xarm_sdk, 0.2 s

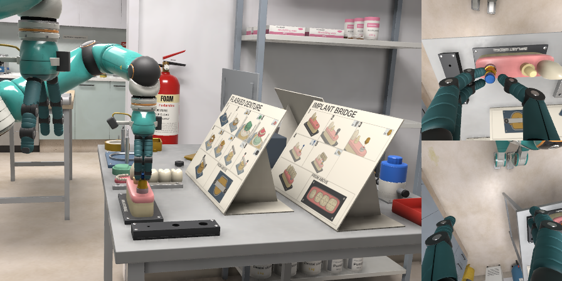R 323 -184 256, 0 0 -100, 0 100 0, 126, tips 0 -75 146, 12 74 147, -12 74 147. L 467 158 112, 0 0 -100, -8 100 0, 21, tips 0 19 146, 12 -18 147, -12 -19 147. Base. Camera 527 -964 398, 9 98 -18, 100 -8 5
right.set_servo_cartesian([323.0, -184.4, 256.1, -180.0, 0.1, -180.0])
right.set_gripper_position(850)
right.move_thumb(0.0, -74.9, 145.6)
right.move_index(11.5, 73.6, 146.7)
right.move_middle(-11.5, 73.6, 146.7)
left.set_servo_cartesian([467.3, 157.7, 112.4, 180.0, 0.1, -175.5])
left.set_gripper_position(141)
left.move_thumb(0.0, 19.4, 145.7)
left.move_index(11.5, -18.5, 146.6)
left.move_middle(-11.5, -18.7, 146.7)
base.move(0.0, 0.0, 0.0)

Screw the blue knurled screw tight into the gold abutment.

left.set_servo_cartesian([467.4, 157.7, 112.3, 180.0, 0.1, -175.8])
left.set_gripper_position(103)
left.move_thumb(0.0, 14.4, 145.7)
left.move_index(11.5, -13.5, 146.7)
left.move_middle(-11.5, -13.7, 146.7)
base.move(-0.1, 0.1, 0.0)
